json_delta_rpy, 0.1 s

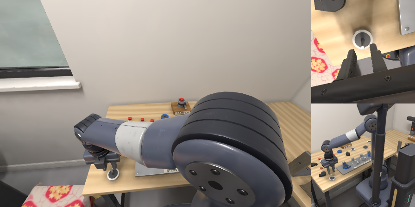R 280 304 80, 0 -1 -100, 0 -100 1, 28. Base. Camera 26 147 584, 78 -7 -62, -9 -100 0

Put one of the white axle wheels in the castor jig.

{}
